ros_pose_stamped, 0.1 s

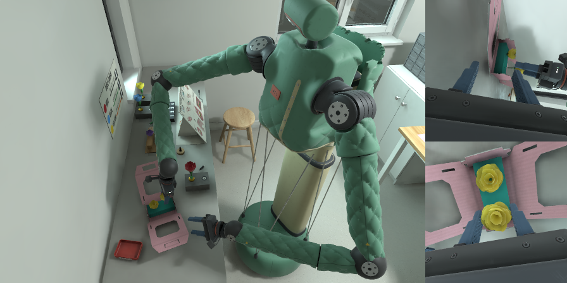R 680 -150 90, 20 -4 -98, -16 -99 1, 48. L 631 48 74, 60 -73 -33, -7 -46 88, 60. Base. Camera 883 675 1244, -36 -62 -69, -86 51 -1
right_pose: {position: {x: 0.6800, y: -0.1499, z: 0.0900}, orientation: {x: 0.991, y: -0.081, z: 0.103, w: 0.012}}
right_gripper: {position: 0.0476}
left_pose: {position: {x: 0.6310, y: 0.0478, z: 0.0741}, orientation: {x: 0.805, y: 0.133, z: 0.289, w: 0.500}}
left_gripper: {position: 0.0597}
base: {forward: 0.0000, left: 0.0000, turn_left: 0.000}

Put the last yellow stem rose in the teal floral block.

right_pose: {position: {x: 0.6795, y: -0.1485, z: 0.0855}, orientation: {x: 0.991, y: -0.081, z: 0.103, w: 0.012}}
right_gripper: {position: 0.0427}
left_pose: {position: {x: 0.6310, y: 0.0479, z: 0.0740}, orientation: {x: 0.805, y: 0.132, z: 0.289, w: 0.500}}
